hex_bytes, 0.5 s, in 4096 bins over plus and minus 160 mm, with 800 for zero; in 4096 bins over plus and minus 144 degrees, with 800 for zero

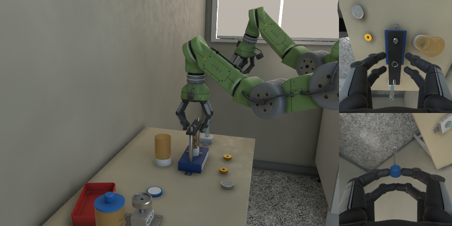R 303 269 1385, -20 94 28, -82 0 -57, 17, tips 18 -16 131, 18 17 131, -18 5 130, -18 -6 130. L 86 376 1012, 0 100 0, -96 0 29, 41, tips 19 29 147, 18 -29 147, -18 -29 147, -18 29 147. Base. Camera 519, 0 31 95, 100 0 0

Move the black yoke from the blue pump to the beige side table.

800800800800800800FA8800800800800800800800800800800800800800800800800800800C458007BF80080084E8018008468018007BF801800800800
